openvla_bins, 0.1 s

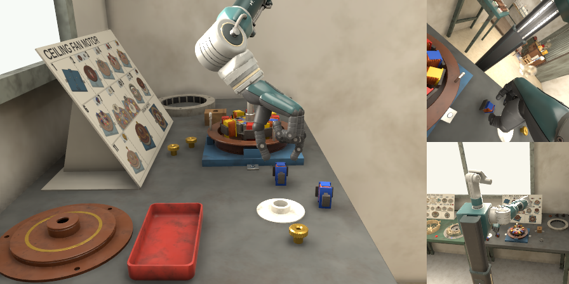R 123 21 724, 2 98 18, 99 0 -12, 21, tips 15 22 124, 15 72 125, 6 44 74, -10 41 66, -21 39 59. Base. Camera 332, -4 -94 -34

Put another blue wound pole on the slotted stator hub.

128 133 130 128 127 127 47 128 131 128 128 125 128 128 128 128 128 128 128 128 128 128 128 128 128
